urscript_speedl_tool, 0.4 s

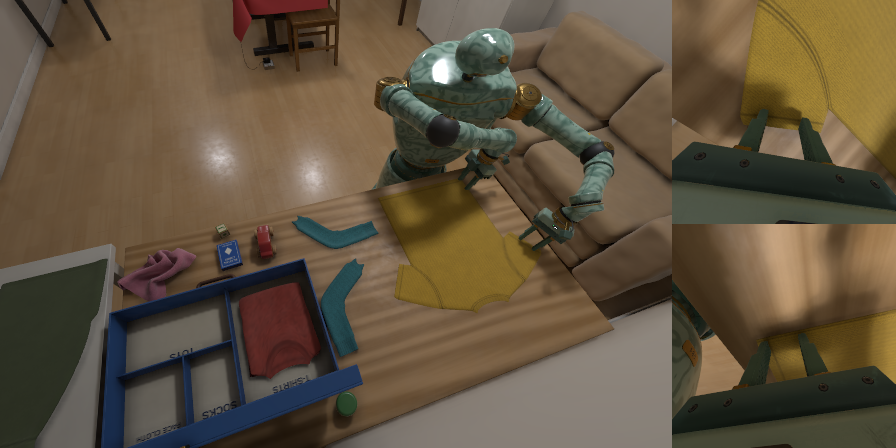R 542 897 790, -24 97 -8, 31 0 -95, 40. L 705 895 523, -32 94 -10, -73 -17 67, 44. Base. Camera 1677, 3 84 54, 100 -4 0

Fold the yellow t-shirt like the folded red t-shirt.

speedl(in_tool([-0.001, 0.000, 0.011, 0.00, 0.00, 0.00]), a=5) # right
rq_move(162) # right
speedl(in_tool([0.000, 0.000, 0.001, 0.00, 0.00, 0.00]), a=5) # left
rq_move(153) # left
set_base([0.000, 0.000, 0.000])
